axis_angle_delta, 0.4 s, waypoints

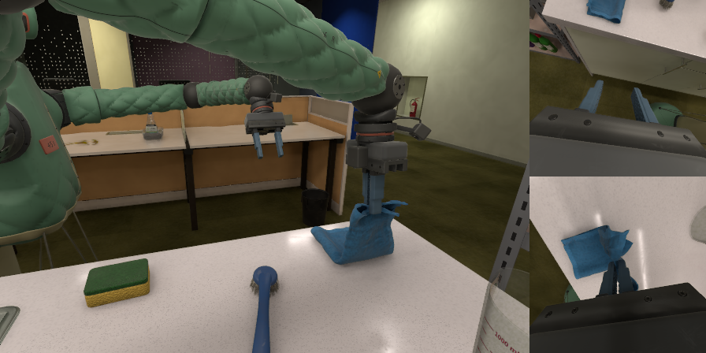R 814 -577 124, 0 -16 -99, -2 -99 16, 5. L 743 -211 134, -2 -59 -81, -100 3 0, 51. Camera 467 -975 360, 30 89 -34, 95 -32 1

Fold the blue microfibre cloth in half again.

right position: -0.1 3.9 -1.3; rotation: -1.00 0.03 0.01 6.1; gripper: 0.6
left position: 0.1 -0.1 -0.1; rotation: 0.84 0.24 0.48 0.1
